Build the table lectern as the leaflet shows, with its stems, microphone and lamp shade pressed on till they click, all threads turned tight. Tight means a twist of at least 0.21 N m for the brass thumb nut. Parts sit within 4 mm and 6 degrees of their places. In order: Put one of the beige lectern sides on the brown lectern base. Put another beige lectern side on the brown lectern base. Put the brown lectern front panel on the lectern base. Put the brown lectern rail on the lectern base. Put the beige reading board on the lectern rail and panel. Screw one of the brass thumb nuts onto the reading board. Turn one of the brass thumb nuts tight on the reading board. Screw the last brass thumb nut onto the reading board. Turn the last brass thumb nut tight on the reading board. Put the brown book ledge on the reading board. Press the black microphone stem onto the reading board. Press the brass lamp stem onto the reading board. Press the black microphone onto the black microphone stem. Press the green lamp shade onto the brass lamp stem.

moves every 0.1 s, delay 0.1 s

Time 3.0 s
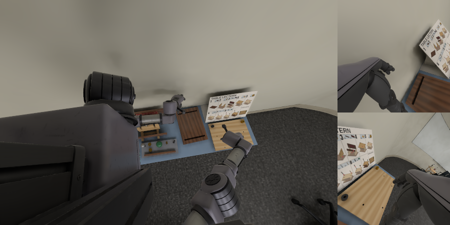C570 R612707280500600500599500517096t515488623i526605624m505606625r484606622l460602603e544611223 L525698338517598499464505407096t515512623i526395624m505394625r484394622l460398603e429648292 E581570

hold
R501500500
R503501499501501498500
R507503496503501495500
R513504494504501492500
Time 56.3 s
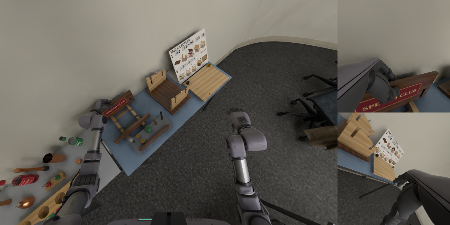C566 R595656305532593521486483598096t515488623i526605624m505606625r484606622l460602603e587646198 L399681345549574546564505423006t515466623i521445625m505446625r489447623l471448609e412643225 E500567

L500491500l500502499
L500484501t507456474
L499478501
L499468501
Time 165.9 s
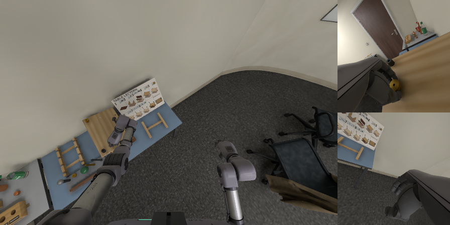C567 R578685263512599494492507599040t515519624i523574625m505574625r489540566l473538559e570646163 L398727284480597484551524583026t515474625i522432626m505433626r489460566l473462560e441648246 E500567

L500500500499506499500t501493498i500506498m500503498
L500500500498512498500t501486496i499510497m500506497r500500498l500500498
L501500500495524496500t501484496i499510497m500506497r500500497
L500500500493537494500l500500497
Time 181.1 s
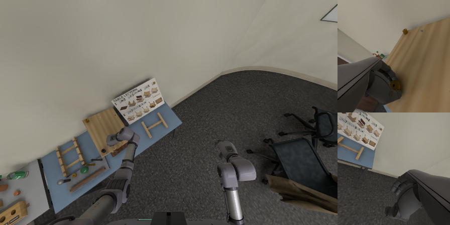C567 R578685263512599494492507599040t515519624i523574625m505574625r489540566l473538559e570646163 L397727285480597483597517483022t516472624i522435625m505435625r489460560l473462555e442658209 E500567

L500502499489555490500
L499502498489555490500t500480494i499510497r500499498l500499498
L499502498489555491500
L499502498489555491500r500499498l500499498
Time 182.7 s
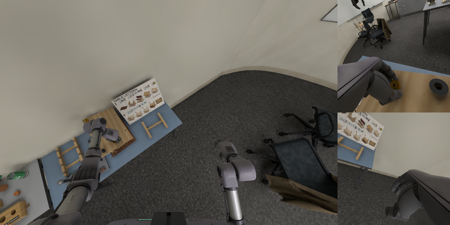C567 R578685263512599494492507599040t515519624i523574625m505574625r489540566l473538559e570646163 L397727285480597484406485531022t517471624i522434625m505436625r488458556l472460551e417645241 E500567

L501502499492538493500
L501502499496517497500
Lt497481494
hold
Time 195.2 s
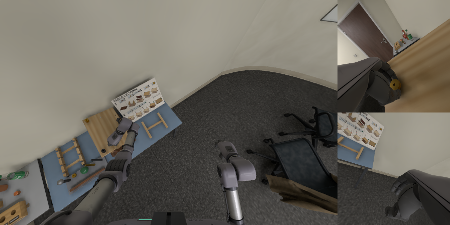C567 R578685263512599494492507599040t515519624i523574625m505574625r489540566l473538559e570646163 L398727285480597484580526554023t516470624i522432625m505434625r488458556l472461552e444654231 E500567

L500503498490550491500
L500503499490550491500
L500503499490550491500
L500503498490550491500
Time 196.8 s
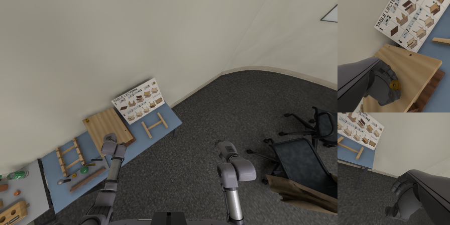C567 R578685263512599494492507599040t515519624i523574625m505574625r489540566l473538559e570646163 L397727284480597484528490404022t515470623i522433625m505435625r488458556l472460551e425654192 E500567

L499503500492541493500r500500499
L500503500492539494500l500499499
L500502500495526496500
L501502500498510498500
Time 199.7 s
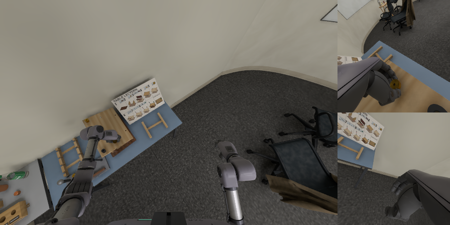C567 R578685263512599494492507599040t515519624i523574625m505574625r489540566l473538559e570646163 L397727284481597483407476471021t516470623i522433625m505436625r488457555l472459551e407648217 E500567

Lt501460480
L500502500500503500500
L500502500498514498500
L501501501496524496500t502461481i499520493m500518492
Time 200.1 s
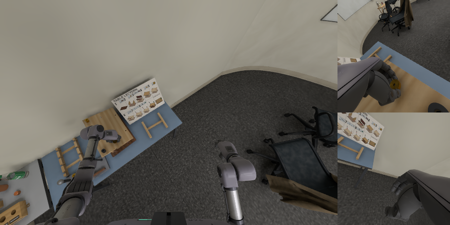C567 R578685263512599494492507599040t515519624i523574625m505574625r489540566l473538559e570646163 L397727284480597483406477475021t515470623i522433625m505435625r488457555l472459551e408648220 E500567

L501501501497519497500
Lt502462481
hold
Lt501463482
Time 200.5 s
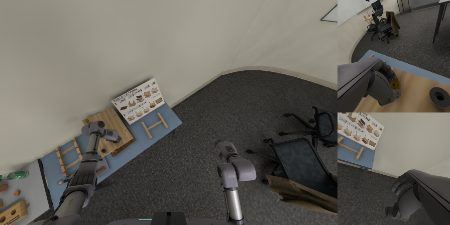C567 R578685263512599494492507599040t515519624i523574625m505574625r489540566l473538559e570646163 L397727284481597484402479495021t515470623i522433625m505435625r488457555l472459551e410647225 E500567

L501501500499503500500
L501501500498511499500
L501502501497517497500
L501502500497513498500
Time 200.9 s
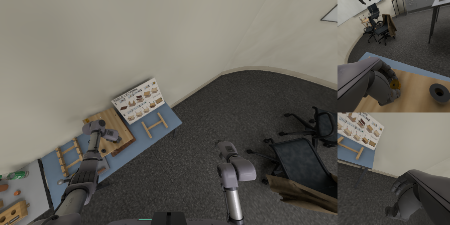C567 R578685263512599494492507599040t515519624i523574625m505574625r489540566l473538559e570646163 L397727284480597484402481504021t515470623i522433625m505435625r488457555l472459551e411647227 E500567

L501501500
L501501500500503500500
hold
hold
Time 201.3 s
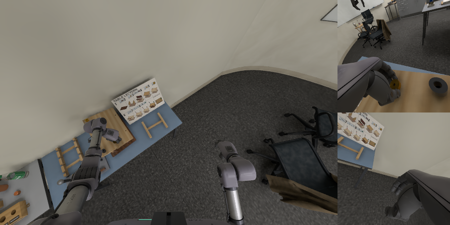C567 R578685263512599494492507599040t515519624i523574625m505574625r489540566l473538559e570646163 L397727284480597483402482512021t515470623i522433625m505435625r488457555l472459551e412647231 E500567

L501501499498510498500
L500501499497518497500
L501501499497514498500
hold
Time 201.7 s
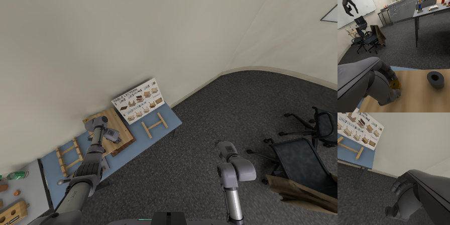C567 R578685263512599494492507599040t515519624i523574625m505574625r489540566l473538559e570646163 L397727284480597484405485528021t515469623i522433625m505436625r488457555l472459551e415646236 E500567

hold
L500501498500502500500
hold
hold
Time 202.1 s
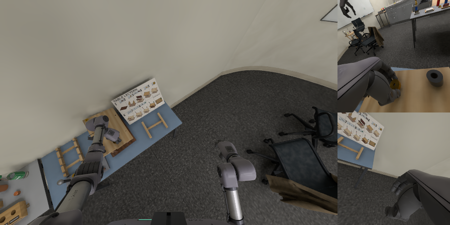C567 R578685263512599494492507599040t515519624i523574625m505574625r489540566l473538559e570646163 L397727284480597484405485529021t515469623i522433625m505436625r488457555l472459551e415646237 E500567

Lt501472488i499515495m500513494
Lt500490497i500505499m500505498
Lt500501500i500499500m500499500
hold
Lt499500500i500499500m500499500
Lt499500500i500499500m500499500
Lt500502500i500497500m500497500
Lt500508500i501492500m500493500r500501503l500501502
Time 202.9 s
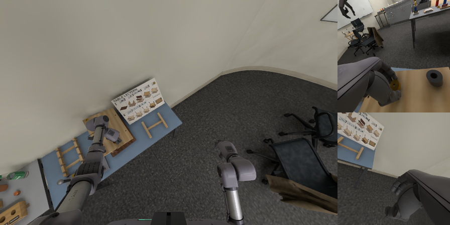C567 R578685263512599494492507599040t515519624i523574625m505574625r489540566l473538559e570646163 L397727284480597484406486530025t515472624i522431625m505433625r488457555l472459551e415646237 E500567

Lt500512500i501488500m500489500r500503506l501502505
Lt500513501i501488500m500489500r500503506l501502506
Lt500511501i501490500m500492500r500502507l501502506
L499501500t500508501i500496500m500495500l500501504
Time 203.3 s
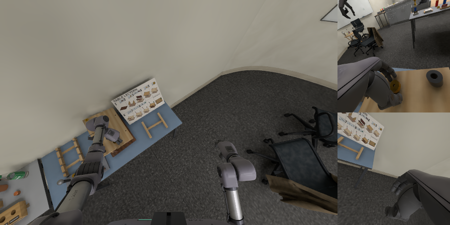C567 R578685263512599494492507599040t515519624i523574625m505574625r489540566l473538559e570646163 L397727284480597484406486530045t515481624i524419625m505422625r489460561l473462556e415646236 E500567

Lt500502500i500504500m500502500r500500504l500501503
Lt499500500m500504500
Li499505500l500500501
Lt500501500i500501500m500499500
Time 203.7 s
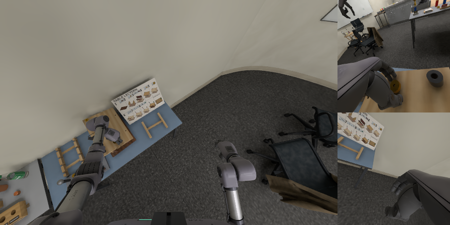C567 R578685263512599494492507599040t515519624i523574625m505574625r489540566l473538559e570646163 L397727284480597484406485530045t515482624i523421625m505423625r489460566l473463559e415646237 E500567

Lt500490499i500505500m500504499r500500499l500500499
Lt501478496i499511499m500510498r500500497l500500497
Lt502468491i499515497m500515496
L500497501t502479494i499513498r500500497l500500497
L503492502t500514502i501494501m500493502r500500502l500500502
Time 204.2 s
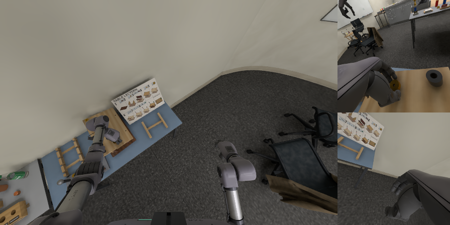C567 R578685263512599494492507599040t515519624i523574625m505574625r489540566l473538559e570646163 L397727284480597483406485530024t515470622i523430624m505432623r489460564l473463557e415646237 E500567

L505484503t500518503i501492502m500491503r500500503
L505477505t500518502i501490502m500490503
L504472504t500507501i500497501m500497501
L504467505t500499500i500501500
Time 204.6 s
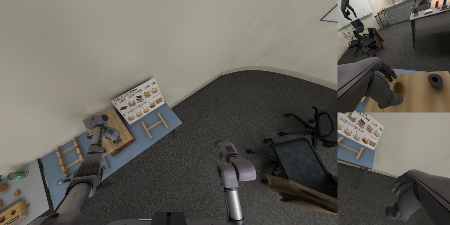C567 R578685263512599494492507599040t515519624i523574625m505574625r489540566l473538559e570646163 L398721285480597484406485530046t515484625i523424626m505424626r489460566l473463559e414646234 E500567

L504465503t500496499m500502499
L502469501t500496499
L501481500
L500493500t500499500
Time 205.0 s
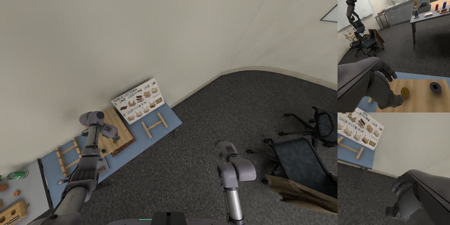C567 R578685263512599494492507599040t515519624i523574625m505574625r489540566l473538559e570646163 L400706286480597484406485530043t515482624i523424626m505424625r489460566l473463559e409646229 E500567

hold
hold
hold
B500503501
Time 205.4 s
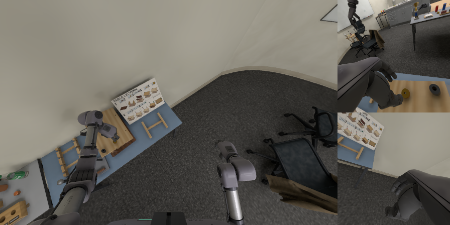C567 R578685263512599494492507599040t515519624i523574625m505574625r489540566l473538559e570646163 L400705286480597484406485530042t515481624i523425626m505425625r489460566l473463559e409646229 E500567

B500508503
B500514506
B499519508
B499524510
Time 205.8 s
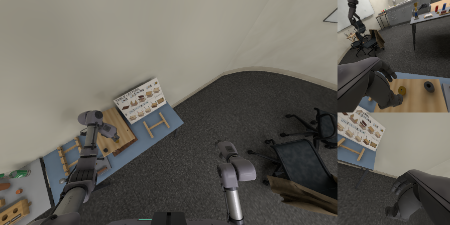C566 R576681271512599494490507599040t515519624i523574625m505574625r489540566l473538559e570642171 L398701291480597483405485528042t515481624i523425626m505425625r489460566l473463559e408642234 E500567

B499530513
B499535515
B498540516
B498545518
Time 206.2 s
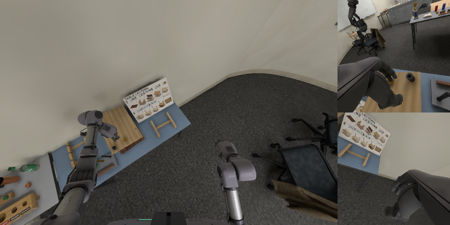C567 R570679264512599494491507599040t515519624i523574625m505574625r489540566l473538559e562640164 L392699286480597483405486529042t515481624i523425626m505425625r489460566l473463559e401640229 E500567

B497549520
B497553522
B497557524
B497560525
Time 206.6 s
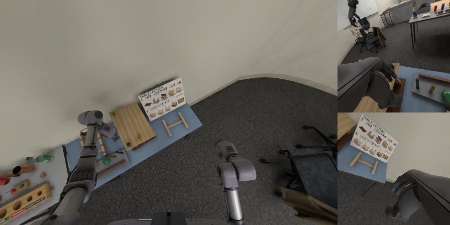C567 R570677268512599494491507599040t515519624i523574625m505574625r489540566l473538559e566638167 L392697287480597483405486528042t515481624i523425626m505425625r489460566l473463559e405638232 E500567

B497564526
B496567527
B496568528
B496570529
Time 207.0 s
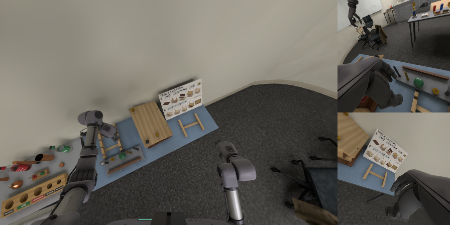C567 R578682260512599494492507599040t515519624i523574625m505574625r489540566l473538559e574643159 L400702282480597484406485529042t515481624i523425626m505425625r489460566l473463559e414643226 E500567

B496572530
B496575531
B496576532
B495574531
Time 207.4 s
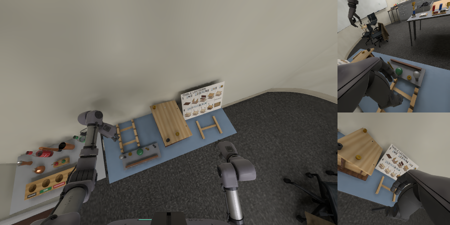C567 R570680261512599494492507599040t515519624i523574625m505574625r489540566l473538559e566641160 L392700284480597484406485530042t515481624i523425626m505425625r489460566l473463559e406641229 E500567

B495574530
B496574530
B496573530
B496573531
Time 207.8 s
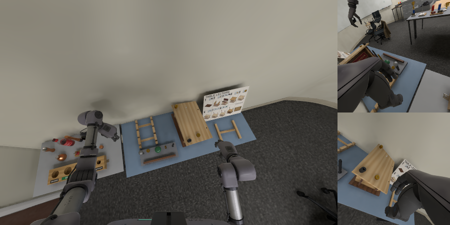C567 R574676266512599494491507599040t515519624i523574625m505574625r489540566l473538559e571637165 L396697286480597483405486528042t515481624i523425626m505425625r489460566l473463559e410637230 E500567

B496572530
B496568528
B496566527
B497562526
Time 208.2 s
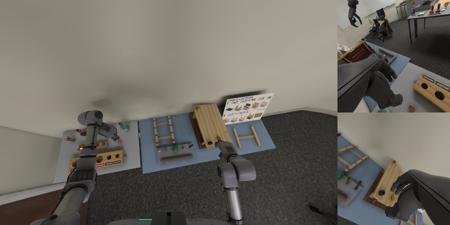C566 R563679266512599494490507599040t515519624i523574625m505574625r489540566l473538559e557639165 L385699285480597483405486528042t515481624i523425626m505425625r489460566l473463559e395640228 E500567

L500500500 B497559524
B497555523
B497553522
B498547519
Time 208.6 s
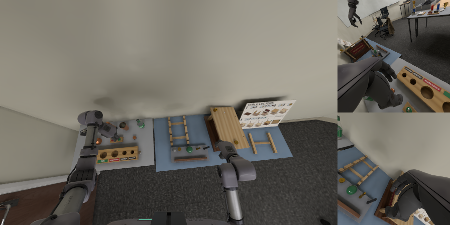C566 R567680271512599494490507599040t515519624i523574625m505574625r489540566l473538559e561641171 L388700291480597483405485528042t515481624i523425626m505425625r489460566l473463559e399641234 E500567

B498542517
B498538516
B499533514
B499528511
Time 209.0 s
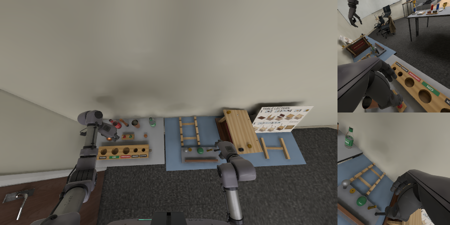C568 R575685260512599494492507599040t515519624i523574625m505574625r489540566l473538559e569646159 L397706282480597484406485529042t515481624i523425626m505425625r489460566l473463559e409646225 E500567

B499522509
B499517507
B500512505
hold
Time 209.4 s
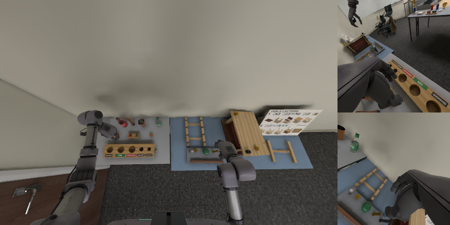C567 R572678268512599494492507599040t515519624i523574625m505574625r489540566l473538559e564639168 L394698291480597484406486530042t515481624i523425626m505425625r489460566l473463559e404639235 E500567

hold
hold
hold
hold
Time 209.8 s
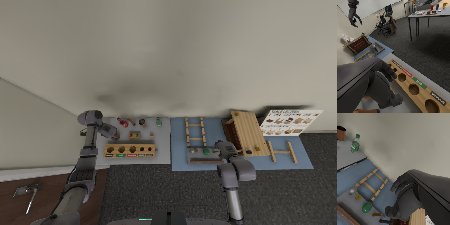C567 R576678264512599494492507599040t515519624i523574625m505574625r489540566l473538559e567639163 L398699287480597484406486530042t515481624i523425626m505425625r489460566l473463559e407640230 E500567

hold
R497514502499495501500t500499500 L504498497500494505500
R493530503498491502500t500504500i500498500m500497499r500500499 L508495494501488510500
R490543504498488503500t500501500i500499500m500499500r500501500 L512493490502483512500
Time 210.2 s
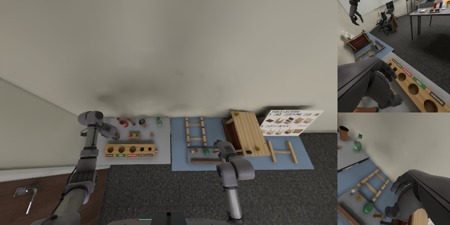C567 R575683264511599493488508599040t515519624i523574625m505574625r489540566l473538559e568639164 L398698286476596483405481524042t515481624i523425626m505425625r489460566l473463559e407640229 E500567

R487551505499486504500r500501500 L513491488503478514500
R486558506500485505500i500501500m500501500r500500501 L516490487504474514500
R486562505501486505500t500499500m500501500 L517489486506472513500
R485564505502487505500r500499500 L517488485508470512500
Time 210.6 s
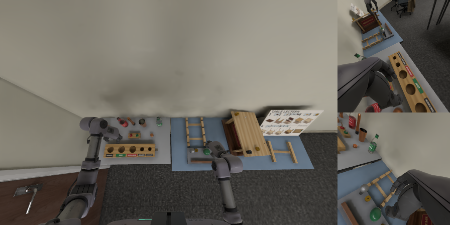C567 R569705267507600493467509594038t515521624i523573625m505573625r489540566l473538559e567642168 L404694281464591477408461491042t515481624i523425626m505425625r489460566l473463559e408643216 E500567

R485562505503490505500 L516488485509469509500
R487558506503493504500 L516488486511469506500
R487554505503495503500 L515488486512469504500
R489543503503496502500 L514488485513470502500
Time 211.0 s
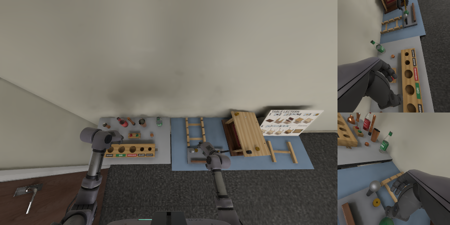C567 R562734269501600498454502589039t515520624i523574625m505574625r489540566l473538559e563647180 L412688274465590474431457441042t515481624i523425626m505425625r489460566l473463559e412645195 E500567

R492533502 L515488485513469500500
R496518501501499500500 L515488485514469498500
R499505501 L513489486515472497500
L512490486514474496500
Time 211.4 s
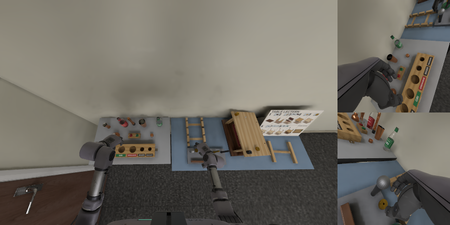C567 R560743270500600500452500587039t515520624i523574625m505574625r489540566l473538559e561649185 L418683269476595479460471413042t515481624i523425626m505425625r489460566l473463559e416643182 E500567

L510491488513477495500
L508492491511482496500
L506493491509486497500
L503496495505492498500
